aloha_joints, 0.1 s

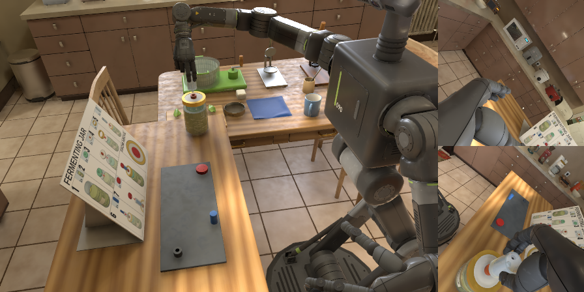R joints 99 63 -90 59 -53 97 96, 465 -439 1144, 0 0 -100, 7 100 0, 26, tips 15 25 124, 25 66 125, 6 68 125, -10 43 56, -22 42 51. L joints -2 32 68 127 86 -85 74, 317 442 1239, 63 -77 -9, -75 -64 19, 96, tips 15 12 123, 21 -106 124, 4 -106 125, -13 -107 122, -28 -104 102. Torso joints 386. Base. Camera 521 725 1718, -10 -78 -62, -99 16 -5
[-0.038, 0.564, 1.187, 2.215, 1.504, -1.488, 1.284, 1.00, 0.015, 0.012, 0.123, 0.021, -0.106, 0.124, 0.004, -0.106, 0.125, -0.013, -0.107, 0.122, -0.028, -0.104, 0.102, 1.721, 1.099, -1.562, 1.038, -0.931, 1.685, 1.674, 0.27, 0.015, 0.025, 0.124, 0.025, 0.066, 0.125, 0.006, 0.068, 0.125, -0.010, 0.043, 0.056, -0.022, 0.042, 0.051, 0.386, 0.000, 0.000, 0.000]

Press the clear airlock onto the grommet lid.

[-0.038, 0.564, 1.187, 2.215, 1.504, -1.488, 1.284, 1.00, 0.015, 0.012, 0.123, 0.021, -0.106, 0.124, 0.004, -0.106, 0.125, -0.013, -0.107, 0.122, -0.028, -0.104, 0.102, 1.721, 1.097, -1.562, 1.041, -0.931, 1.682, 1.678, 0.12, 0.020, 0.065, 0.106, 0.021, 0.043, 0.116, 0.005, 0.047, 0.115, -0.010, 0.044, 0.056, -0.021, 0.042, 0.051, 0.386, 0.000, 0.000, 0.000]
